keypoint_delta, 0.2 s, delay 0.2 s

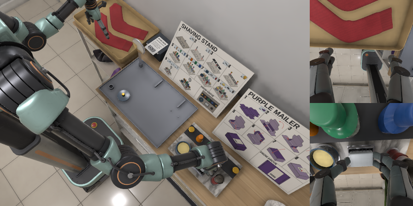R 202 969 143, 1 100 0, 70 0 -72, 50, tips 0 -34 145, 12 33 147, -12 33 147. L -309 882 849, 0 100 0, 69 0 -73, 126, tips 0 75 145, 12 -74 147, -12 -74 147. Base. Camera 1032, 0 91 41, 100 0 0

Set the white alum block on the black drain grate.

R500508499510500490489500511t500527491i500477494m500477494 L500500500499500500499500500 B500500500
